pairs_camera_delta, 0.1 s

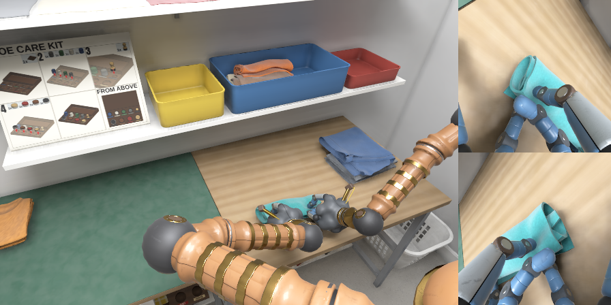R 315 217 1128, -32 5 95, 21 98 2, 7, tips 0 -10 178, 139 0 161, -1 17 182, 22 0 137. L 167 242 1097, -19 2 98, -21 -98 -1, 6, tips 0 9 178, 140 0 161, 0 -17 182, 23 0 138. Base. Camera 920, 1 -77 -64

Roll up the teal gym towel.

R: position x=+0 y=+0 z=+0 grip=-7 thumb thumb_x=+0 thumb_y=+6 thumb_z=-4 index index_x=+1 index_y=+0 index_z=-1 middle middle_x=+1 middle_y=-8 middle_z=-4 ring ring_x=+0 ring_y=+0 ring_z=+0 | L: position x=+0 y=+0 z=+0 rotation rx=-0.1 ry=+0.0 rz=+0.0 grip=+3 thumb thumb_x=+0 thumb_y=+8 thumb_z=+0 index index_x=+0 index_y=+0 index_z=+0 middle middle_x=+0 middle_y=-5 middle_z=+0 ring ring_x=+0 ring_y=+0 ring_z=+0 | base forward=+0 left=+0 turn_left=+0.0
